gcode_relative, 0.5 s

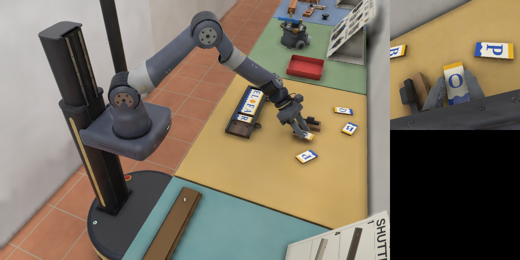R 708 201 34, 71 -20 -68, -26 -97 1, 36. Base. Camera 635 -730 795, -28 69 -67, 93 37 -1

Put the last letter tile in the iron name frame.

G91 G1 X-91.1 Y-20.6 Z31.6 A-2.0 B-2.6 C3.7 S26.1
